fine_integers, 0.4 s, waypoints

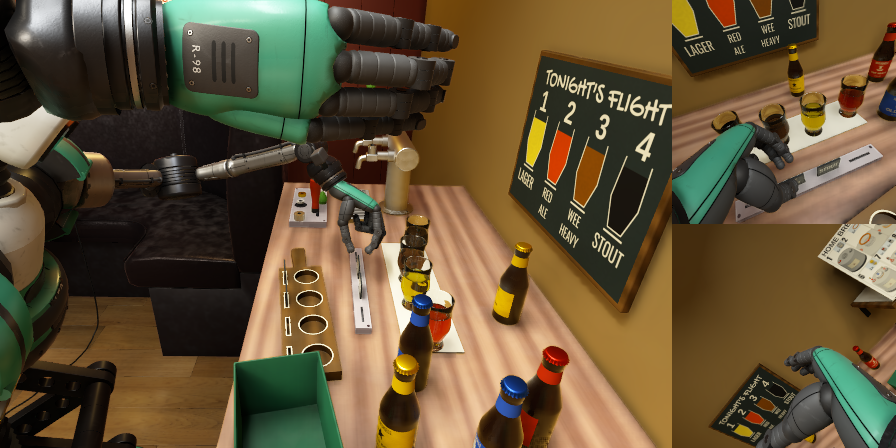R 497 -276 488, 79 61 -4, 61 -79 -6, 96, tips 15 -12 123, 21 106 124, 4 106 125, -13 107 122, -28 104 102. L 668 106 76, -14 -40 -91, -95 32 1, 21, tips 15 -29 124, 24 -65 125, 6 -64 125, -10 -40 66, -21 -39 59. Base. Camera 375 -580 509, 29 84 -46, 95 -32 3
49680,-27558,48799,-18857,-5760,-17702,9600,1493,-1205,12306,2112,10565,12424,394,10633,12532,-1256,10668,12163,-2815,10436,10223,66792,10598,7613,16158,-22389,3503,2064,1531,-2880,12399,2374,-6471,12532,605,-6416,12535,-972,-4041,6575,-2133,-3906,5916,0,0,0

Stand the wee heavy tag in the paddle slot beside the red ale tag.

49685,-27544,48792,-18855,-5760,-17702,9600,1492,-1200,12307,2112,10562,12425,393,10631,12533,-1256,10666,12164,-2815,10434,10224,66803,10544,5540,16195,-22467,3525,1345,1531,-3280,12398,2374,-5971,12532,605,-5916,12535,-975,-4038,6584,-2103,-3892,5847,-10,20,-1
